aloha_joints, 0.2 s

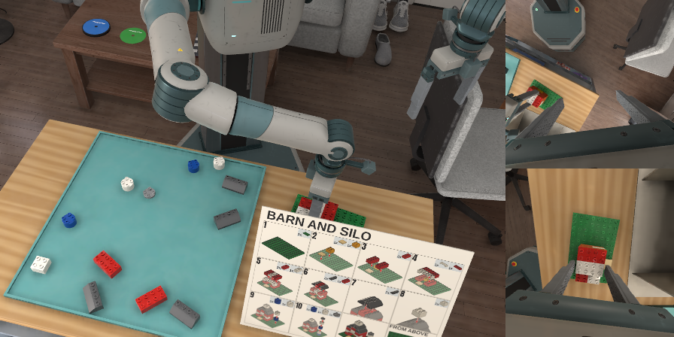R joints 97 8 -106 83 -82 76 19, 631 36 65, 0 0 -100, 81 -59 0, 73. L joints 114 55 -93 106 108 -102 62, 549 331 288, 0 0 -100, -15 99 0, 128. Torso joints 616. Base. Camera 1213 -349 1064, -58 20 -79, 26 96 6
[1.992, 0.956, -1.629, 1.853, 1.881, -1.776, 1.074, 1.00, 1.687, 0.145, -1.847, 1.445, -1.425, 1.322, 0.326, 0.57, 0.616, 0.000, 0.000, 0.000]

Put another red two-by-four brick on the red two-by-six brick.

[1.992, 0.956, -1.629, 1.854, 1.881, -1.776, 1.074, 1.00, 1.707, 0.148, -1.835, 1.453, -1.409, 1.340, 0.328, 0.61, 0.616, 0.000, 0.000, 0.000]
